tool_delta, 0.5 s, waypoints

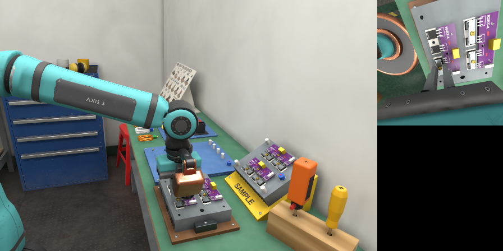R -16 438 600, 0 100 0, 95 0 30, 14. Base. Camera 497, 1 36 93, 100 -3 0

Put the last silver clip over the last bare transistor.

R568508490500500500500 B500500500
